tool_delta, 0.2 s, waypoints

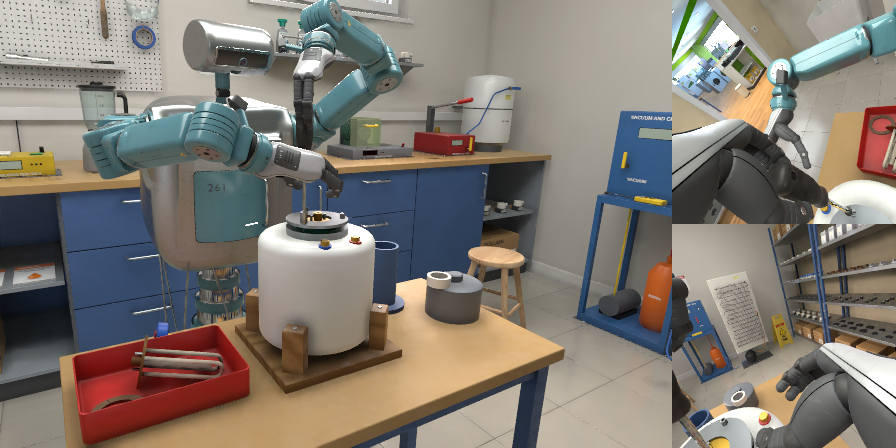R -36 153 837, 20 57 80, 97 0 -24, 45, tips 15 17 124, 21 77 126, 4 77 125. L -56 43 930, 1 100 1, 10 -1 99, 43, tips 18 -18 124, 20 -77 125, 4 -74 125. Base. Camera 1243, 1 26 97, 100 -3 0

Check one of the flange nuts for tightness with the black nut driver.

R500500500500500500501t500500500i500500500m500500500 L500500500503506492498t498499500i501503500m500499500 B500500500
